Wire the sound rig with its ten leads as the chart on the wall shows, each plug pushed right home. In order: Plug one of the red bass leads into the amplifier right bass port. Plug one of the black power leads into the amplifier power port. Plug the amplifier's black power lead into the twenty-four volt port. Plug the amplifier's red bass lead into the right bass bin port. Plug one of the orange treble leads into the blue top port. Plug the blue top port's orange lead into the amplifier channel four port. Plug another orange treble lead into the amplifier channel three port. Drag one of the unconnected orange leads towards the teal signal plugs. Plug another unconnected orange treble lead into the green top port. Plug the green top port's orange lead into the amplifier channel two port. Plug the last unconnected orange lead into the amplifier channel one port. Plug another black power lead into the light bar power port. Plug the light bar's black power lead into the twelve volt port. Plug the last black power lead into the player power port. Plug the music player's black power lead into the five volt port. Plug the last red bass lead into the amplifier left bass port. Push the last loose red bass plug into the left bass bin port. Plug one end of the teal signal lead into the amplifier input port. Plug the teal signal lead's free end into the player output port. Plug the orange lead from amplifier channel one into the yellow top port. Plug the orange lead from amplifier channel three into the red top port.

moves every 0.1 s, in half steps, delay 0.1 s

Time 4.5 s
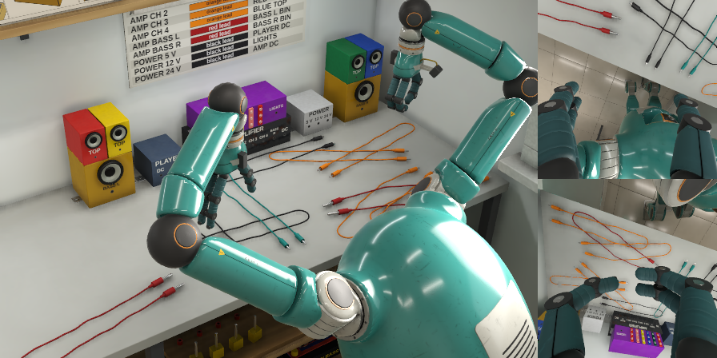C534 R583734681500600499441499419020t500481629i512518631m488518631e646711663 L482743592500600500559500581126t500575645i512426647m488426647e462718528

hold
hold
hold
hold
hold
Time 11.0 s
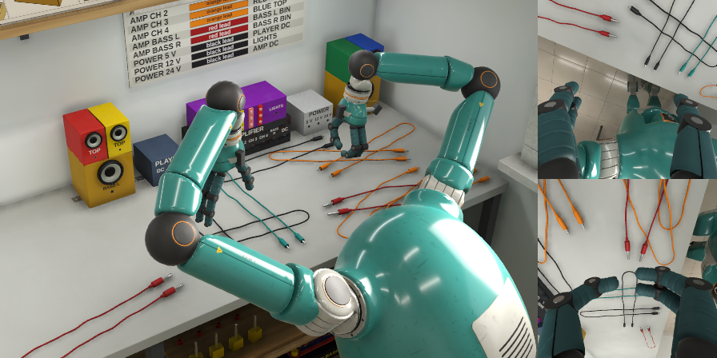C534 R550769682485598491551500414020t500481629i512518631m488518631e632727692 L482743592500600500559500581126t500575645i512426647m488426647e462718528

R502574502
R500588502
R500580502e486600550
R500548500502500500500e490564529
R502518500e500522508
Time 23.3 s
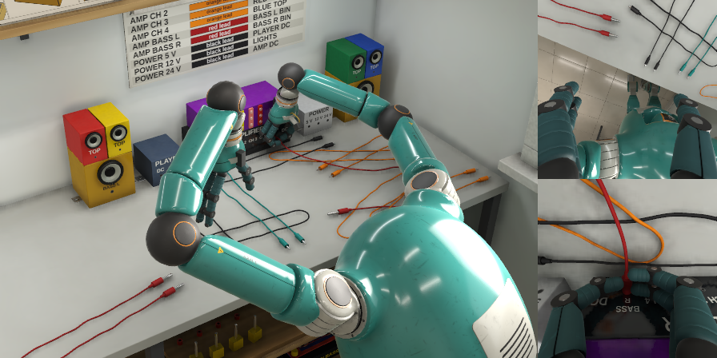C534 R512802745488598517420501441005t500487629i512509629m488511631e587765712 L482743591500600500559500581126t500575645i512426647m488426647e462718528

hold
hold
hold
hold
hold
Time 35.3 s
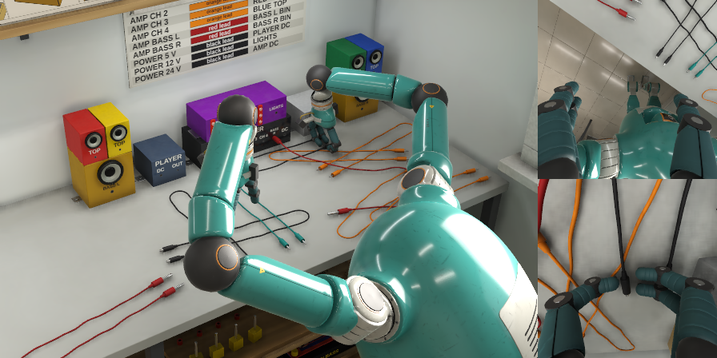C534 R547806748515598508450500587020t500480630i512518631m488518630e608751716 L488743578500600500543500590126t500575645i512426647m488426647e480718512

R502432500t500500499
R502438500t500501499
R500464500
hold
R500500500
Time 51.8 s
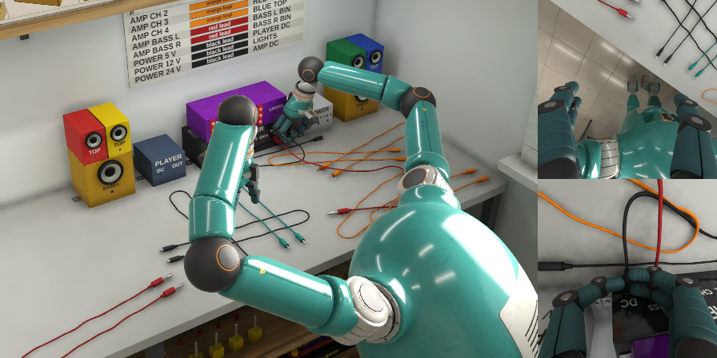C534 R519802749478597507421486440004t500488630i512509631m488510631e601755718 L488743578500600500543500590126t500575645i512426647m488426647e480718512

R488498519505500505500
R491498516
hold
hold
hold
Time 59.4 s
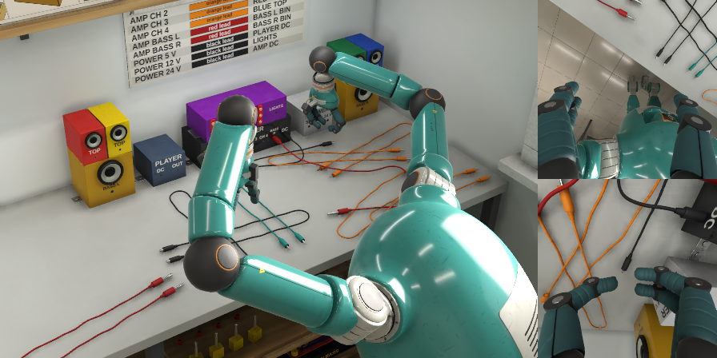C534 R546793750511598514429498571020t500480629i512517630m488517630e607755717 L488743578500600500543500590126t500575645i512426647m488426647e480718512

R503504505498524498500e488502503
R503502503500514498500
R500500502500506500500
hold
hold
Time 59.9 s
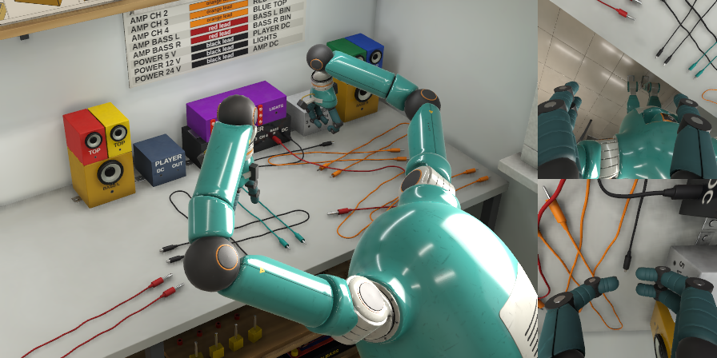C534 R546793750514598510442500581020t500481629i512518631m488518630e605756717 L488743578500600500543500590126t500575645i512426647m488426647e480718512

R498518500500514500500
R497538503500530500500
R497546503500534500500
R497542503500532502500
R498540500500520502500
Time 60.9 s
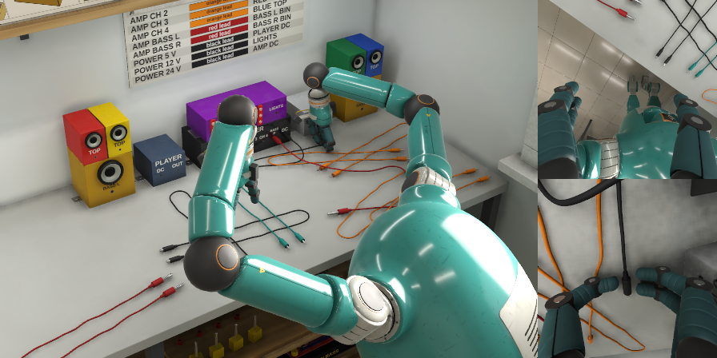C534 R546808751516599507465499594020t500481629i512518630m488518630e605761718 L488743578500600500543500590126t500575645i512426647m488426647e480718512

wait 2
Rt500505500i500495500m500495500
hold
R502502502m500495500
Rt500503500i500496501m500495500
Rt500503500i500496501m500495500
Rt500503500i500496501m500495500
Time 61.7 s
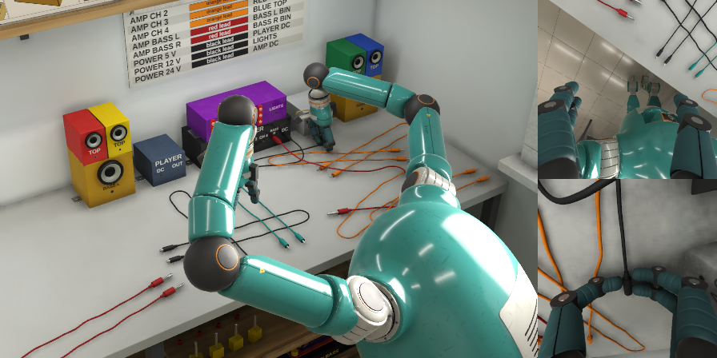C534 R546808751516599507465499594010t500486630i512513630m488513631e605760718 L488743578500600500543500590126t500575645i512426647m488426647e480718512

Rt500499500i500496501m500500499
Ri500498501m500501500
Rt500505496i500497498m500496497
Rt500511493i500494496m500491495
Rt500514491i500491494m500488494
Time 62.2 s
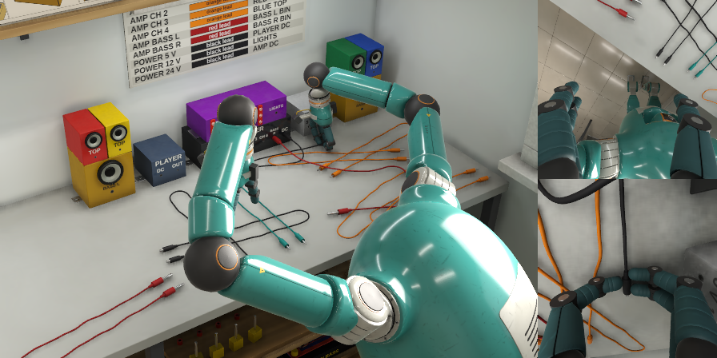C534 R546808751516599506465499594005t500487629i512509630m488510630e605760718 L488743578500600500543500590126t500575645i512426647m488426647e480718512

Ri500491495m500488494
Rt500513492
Ri500491495
hold
Re502482498
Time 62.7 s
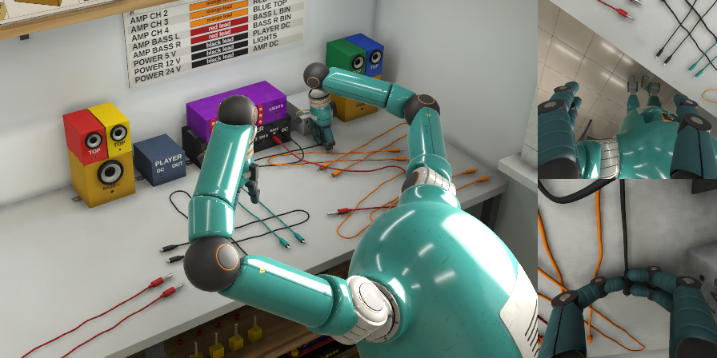C534 R546808751516598507465499594004t500488629i512508629m488510630e605760718 L488743578500600500543500590126t500575645i512426647m488426647e480718512

Re503470495
Re503470495
R500502500498500500500
Re501480496
hold
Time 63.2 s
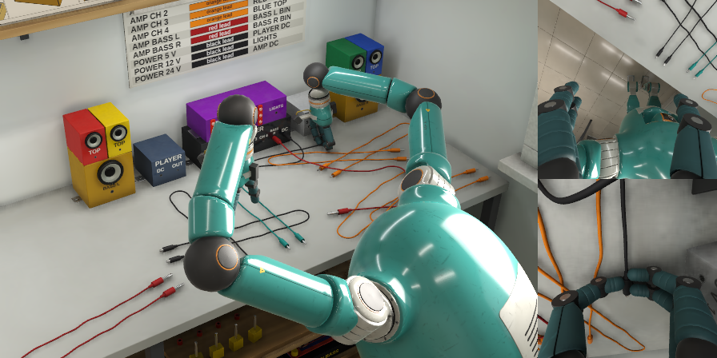C534 R546808751516599506465500594004t500488629i512508629m488510630e605754717 L488743578500600500543500590126t500575645i512426647m488426647e480718512

R502502500e500484498
Re500484498
Re501482496
hold
R500504500e501486496
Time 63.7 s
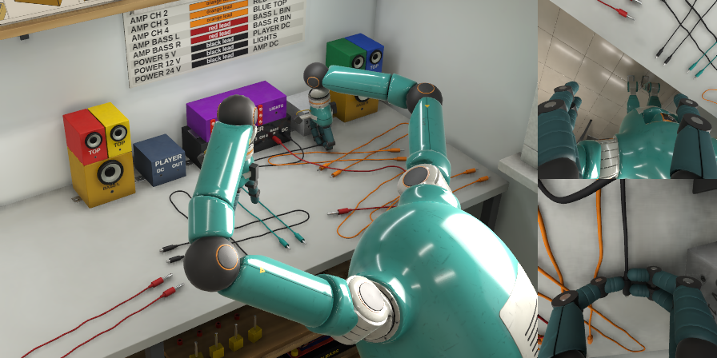C534 R546808751516598506465500594004t500488629i512508629m488510630e605751716 L488743578500600500543500590126t500575645i512426647m488426647e480718512

Re498488498
hold
R502504500498502500500e499486496
Re499484496
R502506500
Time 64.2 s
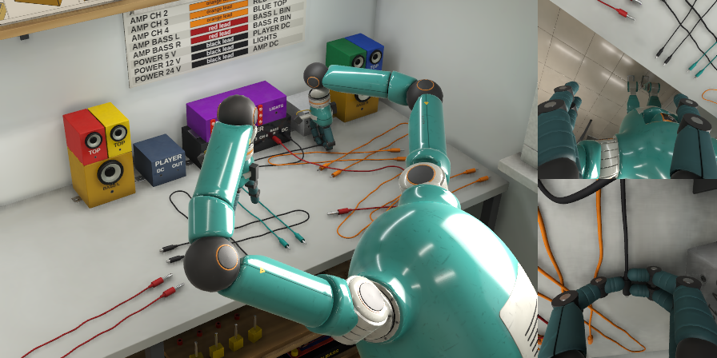C534 R546808751516599506465500594004t500488629i512508629m488510630e605748716 L488743578500600500543500590126t500575645i512426647m488426647e480718512

Re498492498
R500506500
Re497488497
hold
hold
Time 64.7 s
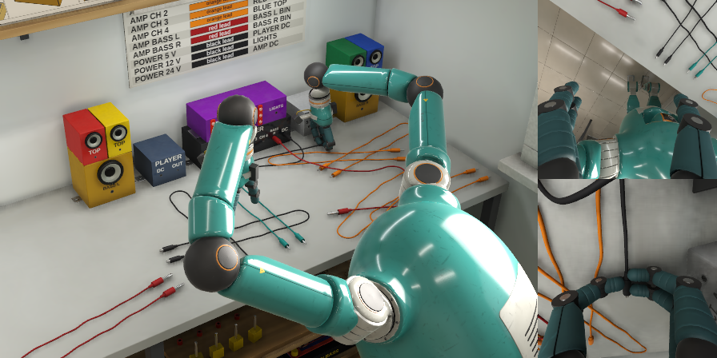C534 R546808751516599506465500594004t500488629i512508629m488510630e604744715 L488743578500600500543500590126t500575645i512426647m488426647e480718512

hold
R502476500
R504442499500496500500
R512414499502478500500
R526406498502460500500
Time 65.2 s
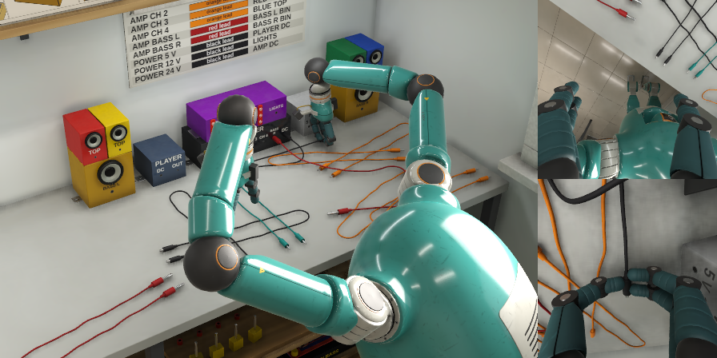C534 R546802751516599506464500593003t500488629i512508629m488510630e605744715 L488743578500600500543500590126t500575645i512426647m488426647e480718512

R538426498500442500500t500512493i500492496
R545452498500430500500t500513492i500490495m500488494
R547466498502424500500
R547472498502424500500t500514491m500487493
R541476499502434498500
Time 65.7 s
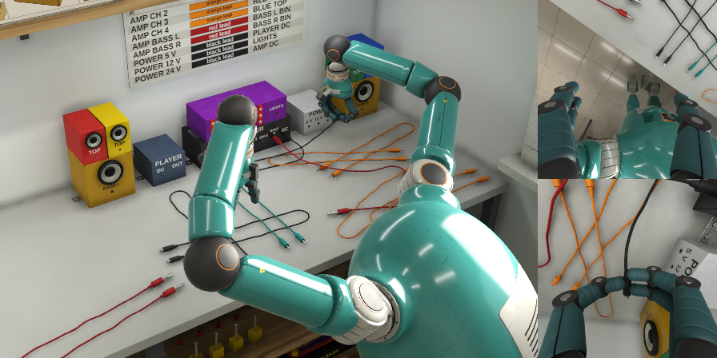C534 R556784751510599514421499561003t500488629i512508630m488510631e617745712 L488743578500600500543500590126t500575645i512426647m488426647e480718512

R533480499500446498500
R522488499500464500500t500513492i500491495m500488494
R512494499500480500500t500510494i500493496m500490495e514512497
R504496501500490498500
hold
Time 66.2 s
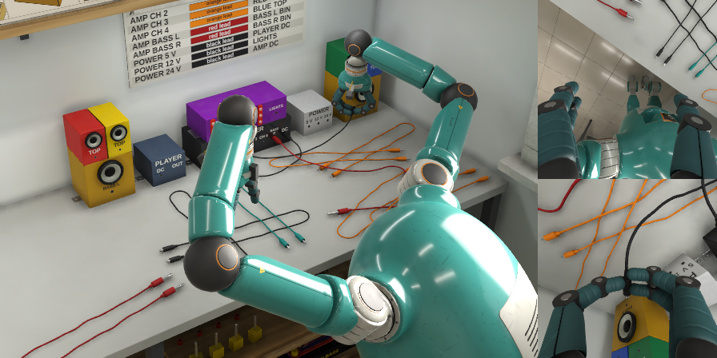C534 R564780751504598517402500522003t500488630i512508630m488510631e626748710 L488743578500600500543500590126t500575645i512426647m488426647e480718512

hold
hold
B500501499
B503505492
B507513480
R498500498 B512521468
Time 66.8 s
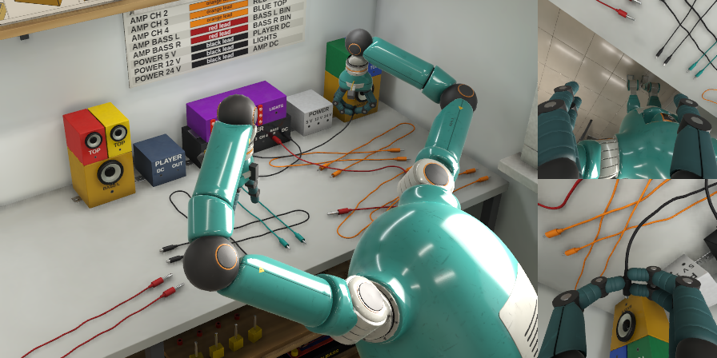C534 R566780750504598517402500522003t500488630i512508630m488510631e627748708 L487743579500600500545500589126t500575645i512426647m488426647e476718513

B515526460
B515526459
B513523463
B510517472
B505509486
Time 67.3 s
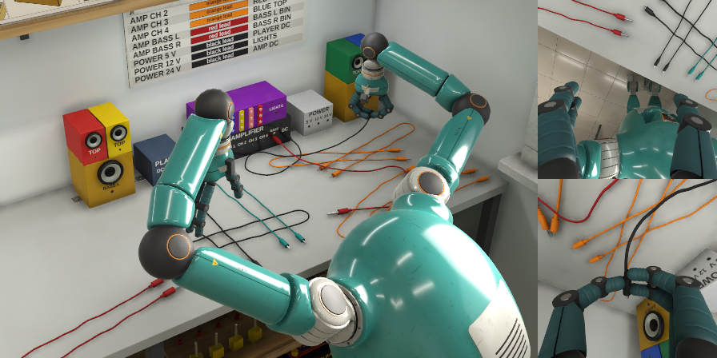C534 R577779744507598516406501535003t500488630i512508630m488510631e632748694 L476743585500600500557500582126t500575645i512426647m488426647e456718522

hold
hold
hold
hold
hold
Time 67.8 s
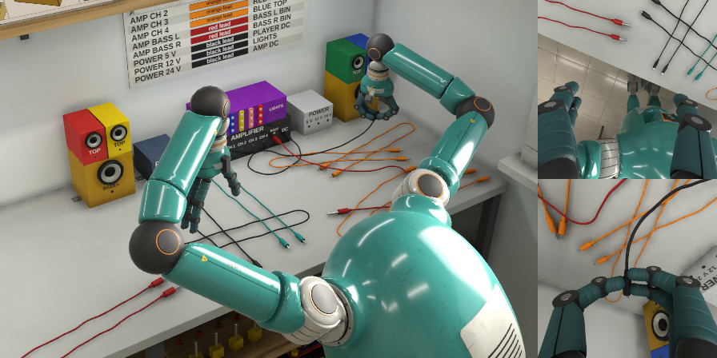C534 R579780744507598516407500537003t500488630i512508630m488510631e632748693 L475743586500600500558500581126t500575645i512426647m488426647e456718522

hold
hold
R491504506500484500500
R482510510500464500500
R473514516500450500500
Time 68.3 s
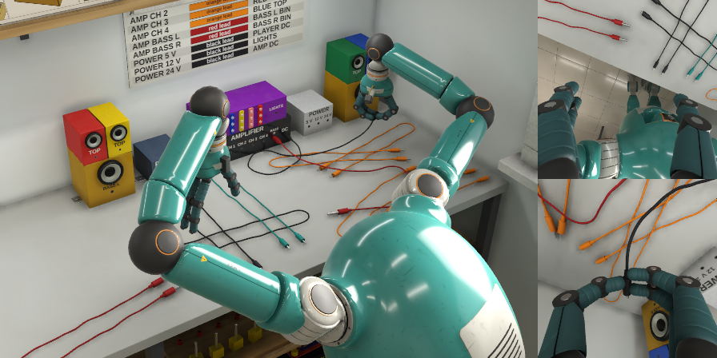C534 R578780744506598516405501532003t500488630i512508630m488510631e632748693 L475743586500600500558500581126t500575645i512426647m488426647e455718522

R470516521500440502500
R468516521500434502500
R466518522500434502500
R463520527500434500500
R460526531500438500500
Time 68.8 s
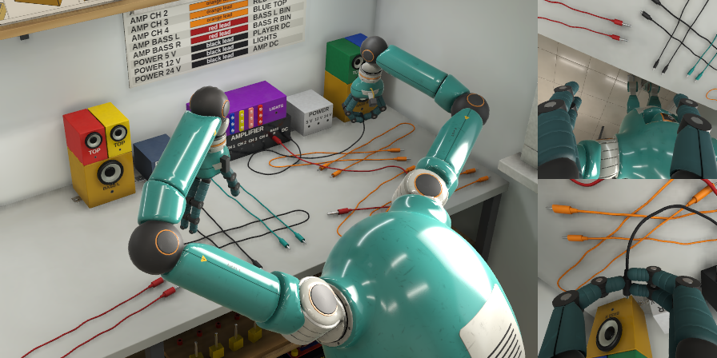C534 R568785750495599516404500471003t500488630i512508630m488510631e627746696 L475743586500600500558500581126t500575645i512426647m488426647e455718522

R454542545502452502500
R455554555502468502500
R464558549500484500500t500511493i500492496m500489495
R475554536t500512492i500491495m500488494
R487538523t500514491i500490494m500487493
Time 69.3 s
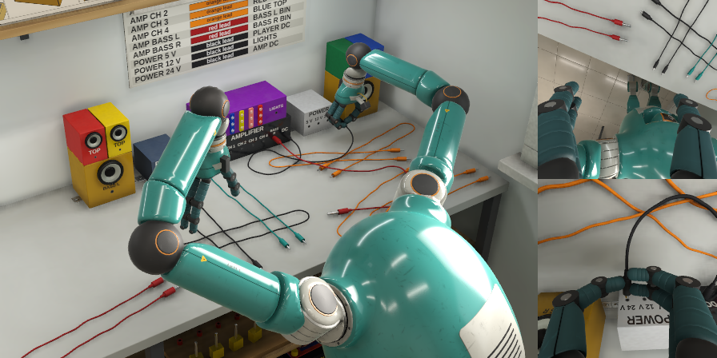C534 R557798762491599512419500442003t500488630i512508630m488510631e615744701 L475743586500600500558500581126t500575645i512426647m488426647e455718522

R493522514t500515490
R497510505t500513491
Rt500511494i500492496m500490495
R500500500
Rt500511493
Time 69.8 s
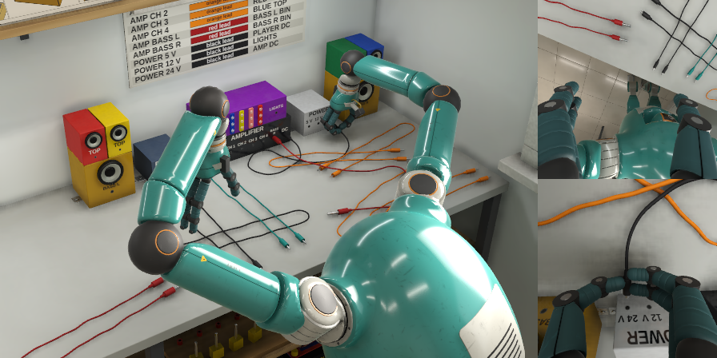C534 R556802764491599513419500442003t500488630i512508630m488510631e613745701 L475743586500600500558500581126t500575645i512426647m488426647e455718522

Rm500489494
hold
R498498502
R497498505
R493498508498498498500
R492498510e477492505
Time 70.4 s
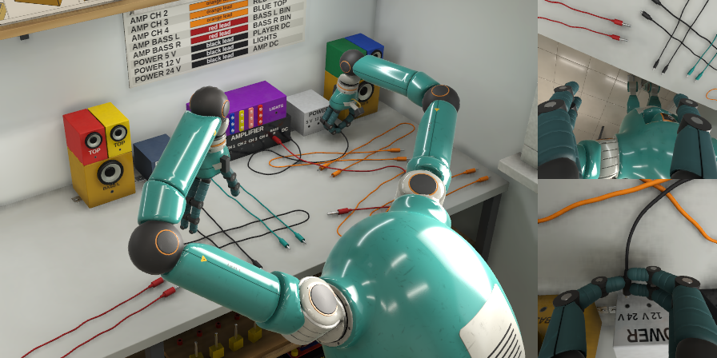C534 R555802765491599513419500442003t500488630i512508631m488510632e612745702 L475743586500600500558500581126t500575645i512426647m488426647e455718522

R492498510498500498500
R494496511
R496498511498500498500
R494498510
R493498508500498498500
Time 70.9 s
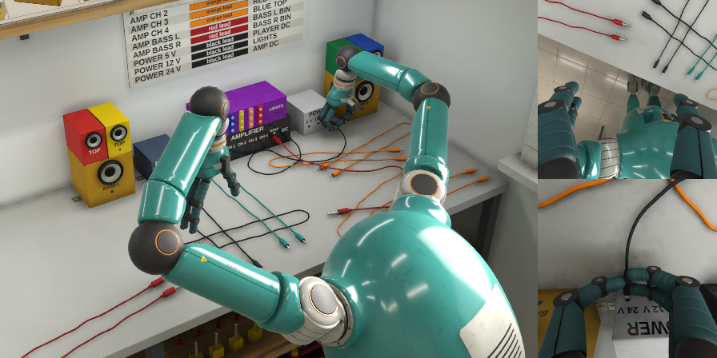C534 R554801768492599510419499442003t500488630i512508631m488510632e606744703 L475743586500600500558500581126t500575645i512426647m488426647e455718522

R496500509
R496504509
R496506509
R494502510500500500500t500512492i500491495
R492500510t500513491i500490494m500487493
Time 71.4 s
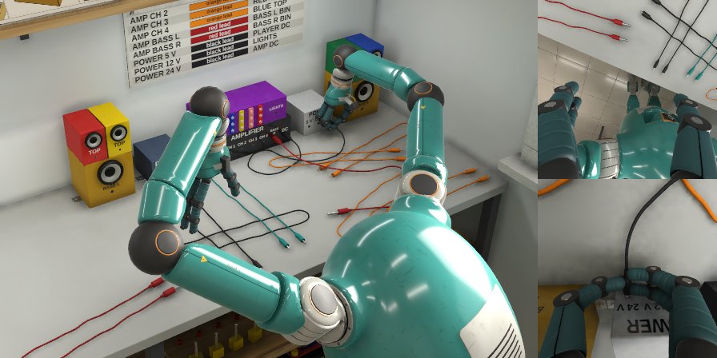C534 R553802769493599510419500441003t500488630i512508631m488510632e603744704 L475743586500600500558500581126t500575645i512426647m488426647e455718522

R490500512t500514490i500489493m500486492
R489500515503500503500t500515490
R487498517
R484498520505500503500
R482498522505500503500
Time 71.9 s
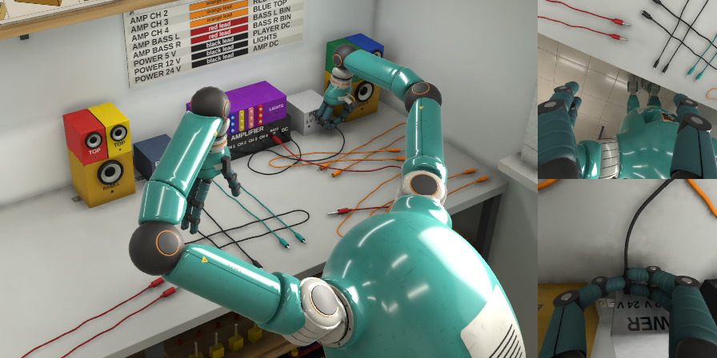C534 R552802770493599510419500441003t500489630i512508631m488510632e601744704 L475743586500600500558500581126t500575645i512426647m488426647e455718522

R498502502500500500500
R498502502500500502500
hold
hold
hold
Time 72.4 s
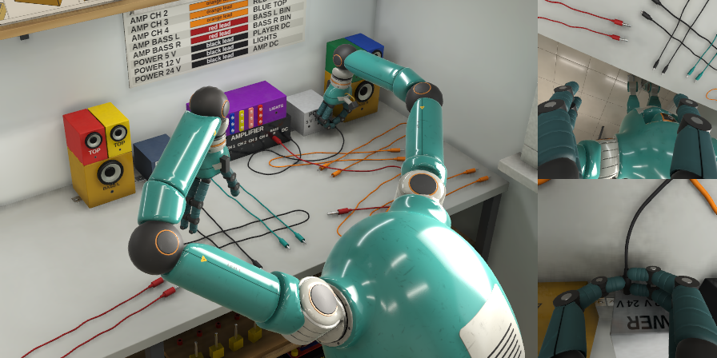C534 R552802771492599511419500441003t500489630i512508631m488510632e602744704 L475743586500600500558500581126t500575645i512426647m488426647e455718522

hold
R498500500502500500500
R499500496502500502500
R503502493
R503504493500500500500t500514491i500490494m500487493
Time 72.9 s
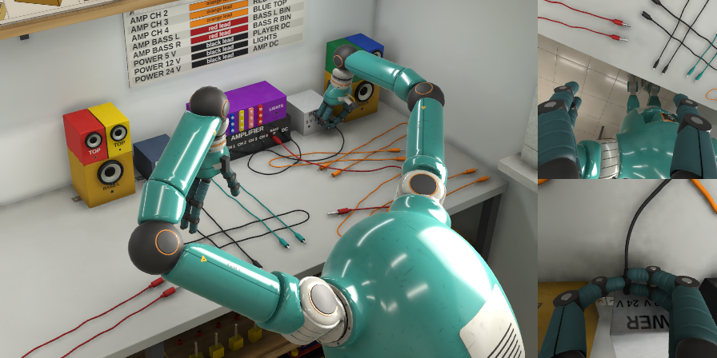C534 R552802770491599512419500441003t500488631i512508631m488510632e604744704 L475743586500600500558500581126t500575645i512426647m488426647e455718522

R503506495t500515489i500489493m500486492
R500498500500500500500
hold
hold
hold
hold
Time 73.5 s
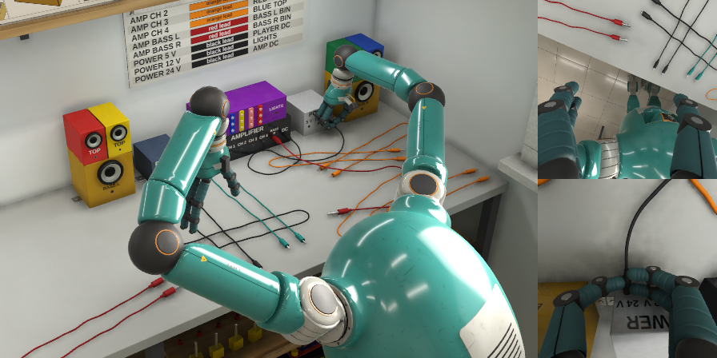C534 R552802770491599512419500441003t500488631i512508631m488510632e603744704 L475743586500600500558500581126t500575645i512426647m488426647e455718522

hold
Rt500512492i500492495m500489494
R498498500t500511492
R497498503
R493498508502500502500
R490498510t500513491i500491494m500488493
R488496513t500514490i500490494m500487492
R486498513503500503500t500515489i500489493m500486491
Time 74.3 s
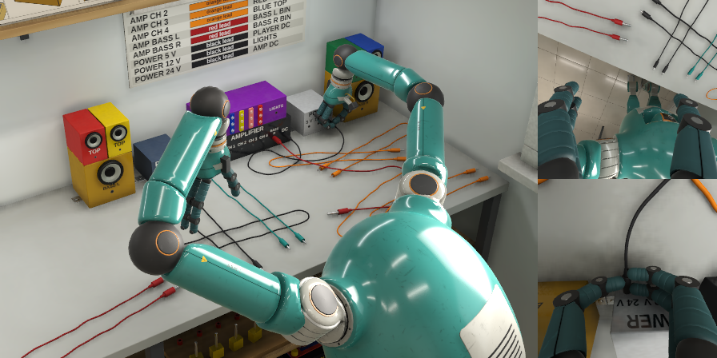C534 R552801771491599512419500441003t500488631i512508631m488510632e603744704 L475743586500600500558500581126t500575645i512426647m488426647e455718522

R488498511
hold
hold
R493498504t500509495i500494497m500492496
R496498499t500501500i500499500m500499500
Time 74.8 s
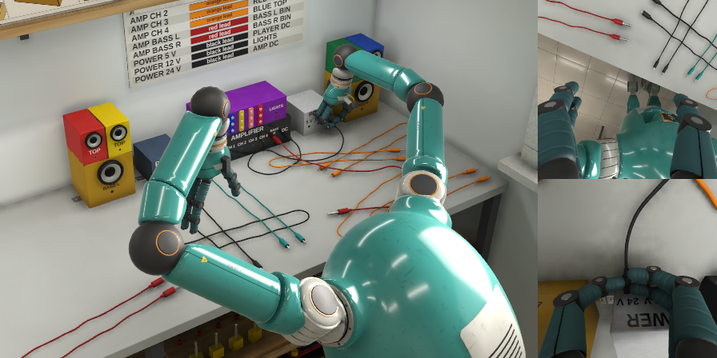C534 R551801771490599513419500442003t500488631i512508631m488510632e603744704 L475743586500600500558500581126t500575645i512426647m488426647e455718522

R498498498t500499500i500501500m500501500
Rt500497500i500503500m500503500
R496500499t500496500i500504500m500505500
Rt500494499i500508500m500508499
Rt500495499m500505499
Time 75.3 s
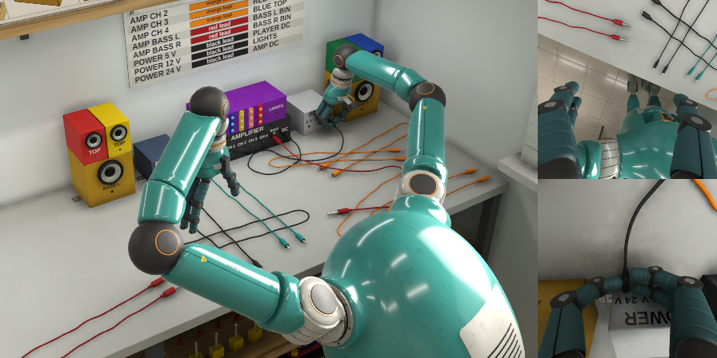C534 R551801771489599514419499441010t500484631i512511631m488513632e604744704 L475743586500600500558500581126t500575645i512426647m488426647e455718522

Rt500497499
Rt500500499
hold
Rt500502500
Rt500501500
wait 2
R507474492
R514446481
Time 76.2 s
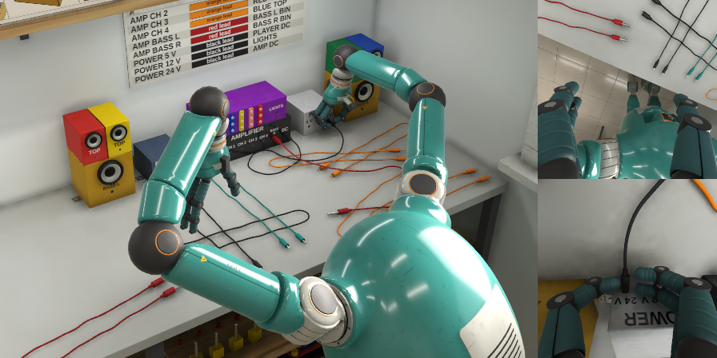C534 R551801771490599514419499441017t500482630i512517631m488517631e604744704 L475743586500600500558500581126t500575645i512426647m488426647e455718522

R527430457
R541432436500496498500t500499500i500501500m500501500
R544440419502486498500
R536454412502472500500
R514476425500452500500
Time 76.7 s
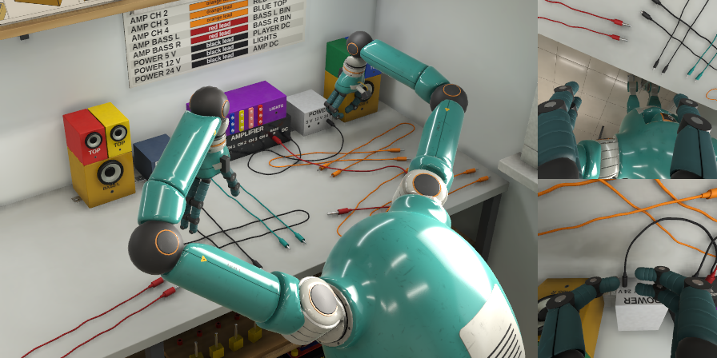C534 R559785757489598514422501438018t500482630i512517631m488517631e619743699 L475743586500600500558500581126t500575645i512426647m488426647e455718522

R491496441498434498500
R477510452498426498500
R474512457500426500500
R473512459500426500500
R473512459500426500500
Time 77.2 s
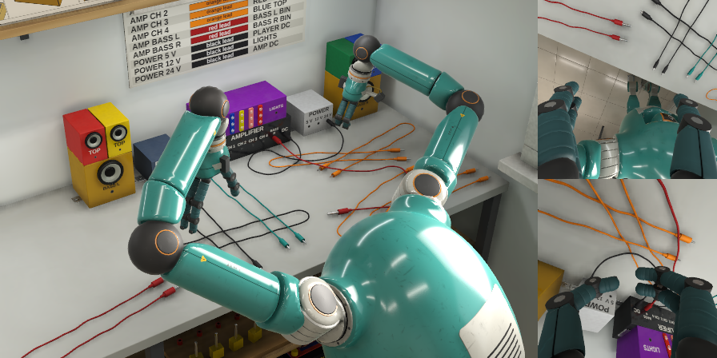C534 R556783740483598505476501403019t500481630i512518631m488518631e626745696 L475743586500600500558500581126t500575645i512426647m488426647e455718522

R471512459500428500500
R471512459500428502500
R473514461500428500500
R473512461500428500500
R476510464500438500500
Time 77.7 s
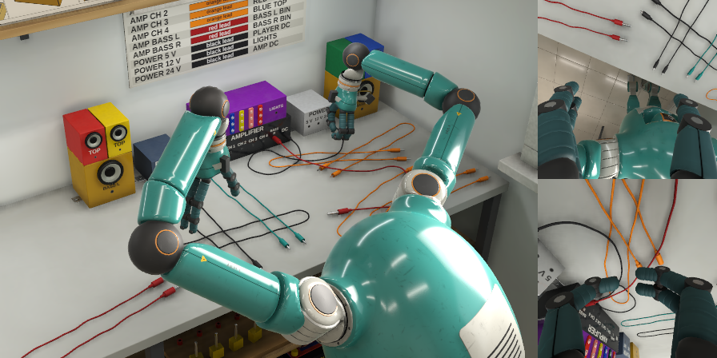C534 R550787730484599494536501407019t500481630i512518631m488518631e624744697 L475743586500600500558500581126t500575645i512426647m488426647e455718522

R481508471500450500500
R486506483500466500500
R492504490500480500500
hold
hold
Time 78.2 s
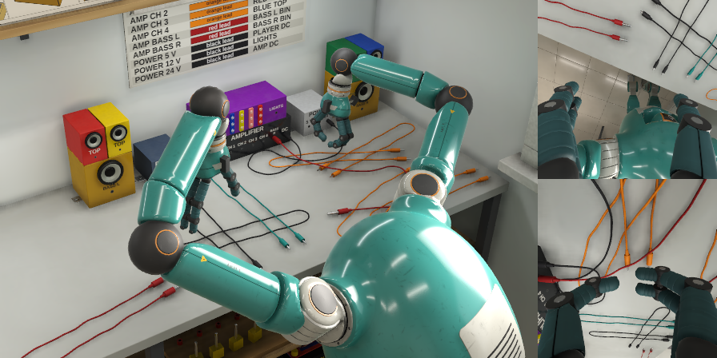C534 R545789723488599488571500430019t500481630i512518631m488518631e620744699 L475743586500600500558500581126t500575645i512426647m488426647e455718522

hold
hold
R498526500
R494554499500504502500
R493566497
R495562497498504500500
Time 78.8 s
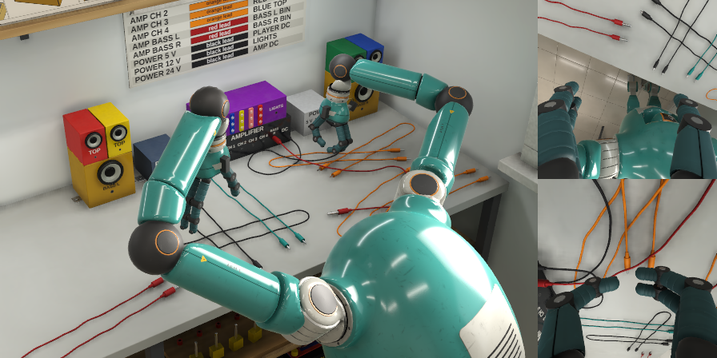C534 R544794722488598488571500429019t500481630i512518631m488518631e620744699 L475743586500600500558500581126t500575645i512426647m488426647e455718522

R498552498
R498540500
R498526500
R500514500
R505506503
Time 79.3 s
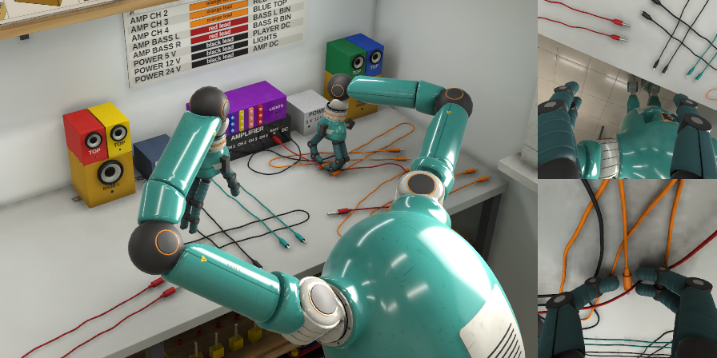C534 R543807722487598487570500428019t500481630i512518631m488518631e620746699 L475743586500600500558500581126t500575645i512426647m488426647e455718522

R508504508m500501500
R510504510
R510504510
R505504505m500501500
R500506498i500501501
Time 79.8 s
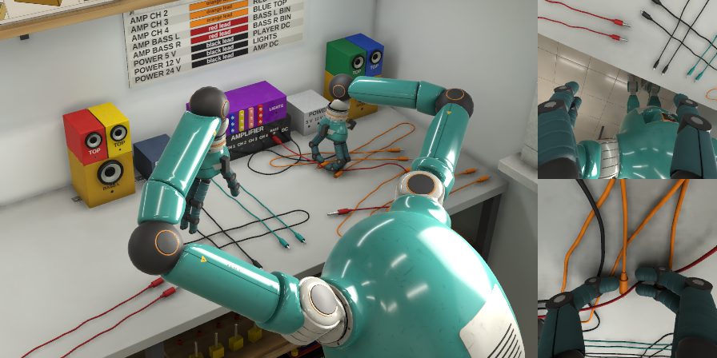C534 R545808723487598487570500428019t500481629i512517630m488518631e621746699 L475743586500600500558500581126t500575645i512426647m488426647e455718522

Rt500499500
R500504498500500500500i500502501
hold
Ri500503502
hold
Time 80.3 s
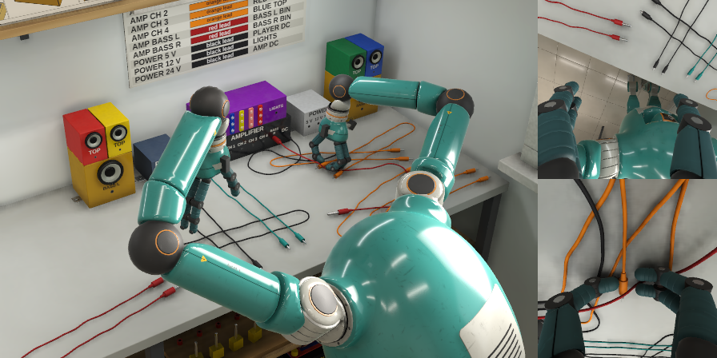C534 R545808723487598488570500428019t500481629i512517629m488518630e621746699 L475743586500600500558500581126t500575645i512426647m488426647e455718522

hold
Ri500503503m500501501
R500500498t500500501
R500476498i500504503
R500448498m500501501
R500432500i500500499
R500434500i500498499m500499500
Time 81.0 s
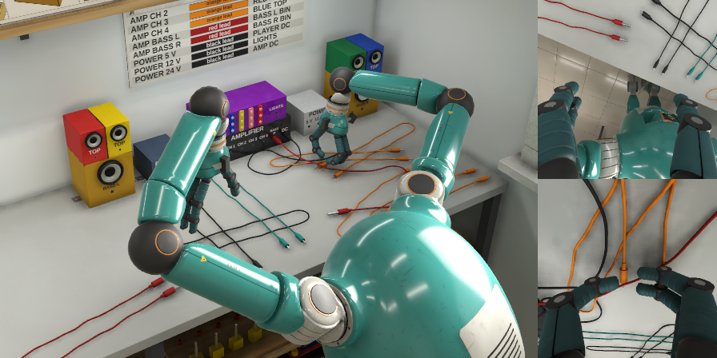C534 R545800723487598488570500428021t500481630i512520632m488518631e621745699 L475743586500600500558500581126t500575645i512426647m488426647e455718522

R500460500
R500486500
hold
hold
R503520505500506500500
R506538511500512500500
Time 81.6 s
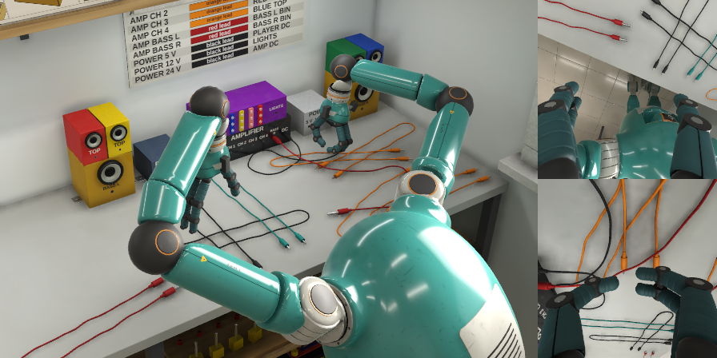C534 R545793723487598488569500428020t500481630i512518631m488518631e620744699 L475743586500600500558500581126t500575645i512426647m488426647e455718522

R509544512500514498500
R508542510500512498500
R503538505502508500500
R500532502
R500520498
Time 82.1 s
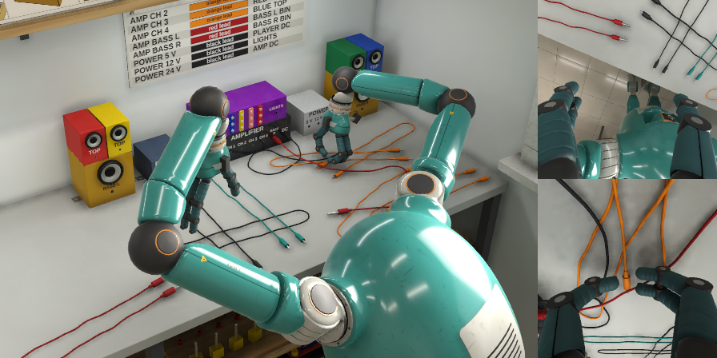C534 R546804726487599489562500421020t500481630i512518631m488518631e622745698 L475743586500600500558500581126t500575645i512426647m488426647e455718522

R497512497
R490506490
R484502483
R490500482
R499502488
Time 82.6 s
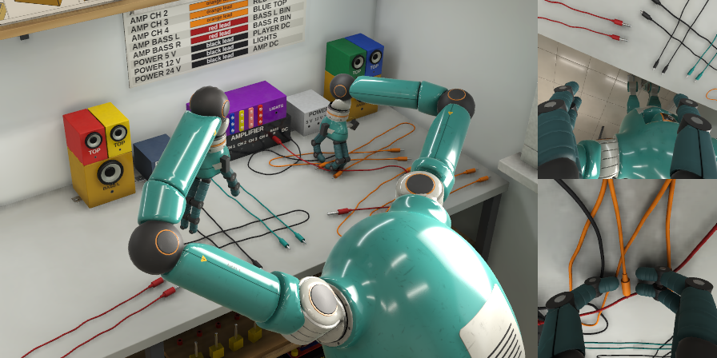C534 R544807723487599490562500421020t500481630i512518631m488518631e621746699 L475743586500600500558500581126t500575645i512426647m488426647e455718522

R505504497
R505506503m500501500
Rt500500499i500500499
R503508503
hold
